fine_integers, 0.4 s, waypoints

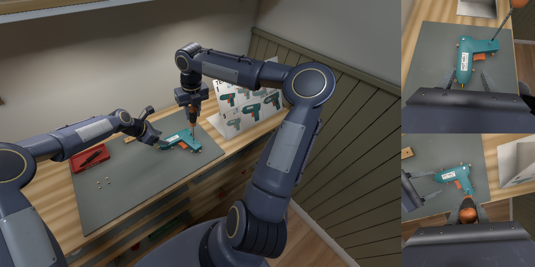R 483 -260 1027, 0 0 -100, -11 -99 0, 33. L 545 -138 894, 4 -60 -80, -100 -6 0, 62. Base. Camera 41 -40 1488, 56 -33 -76, -50 -87 0
48319,-25977,102674,-31362,1707,-3,3277,54506,-13810,89395,19177,-17996,6444,6182,0,0,0

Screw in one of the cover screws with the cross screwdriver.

48337,-25990,102195,-31359,1822,-44,29,53323,-10550,90746,19148,-17994,6377,6182,9,-50,7
